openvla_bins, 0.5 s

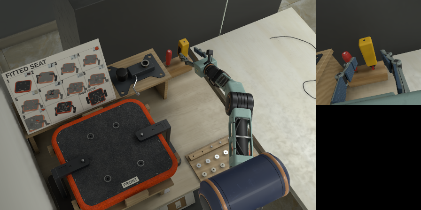R 158 -257 2145, -45 -50 74, 88 -39 27, 72. Base. Camera 1865, 3 -54 -84

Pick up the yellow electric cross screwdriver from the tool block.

110 110 155 128 128 128 133 128 128 128
